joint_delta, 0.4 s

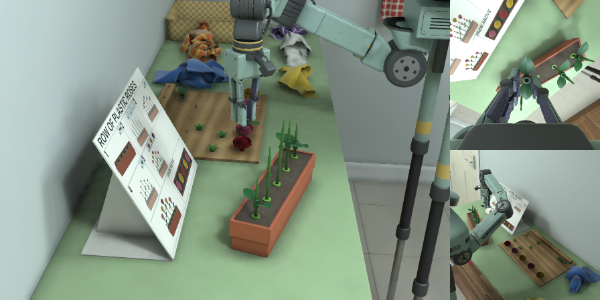R joints 0 114 -83 78 -67 102 -46, 632 376 235, -1 -1 -100, -78 -62 1, 21. Torso joints 610. Base. Camera 603 1711 806, 5 -89 -44, -100 -7 3

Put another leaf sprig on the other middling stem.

R346505460346478518498494 B500500500
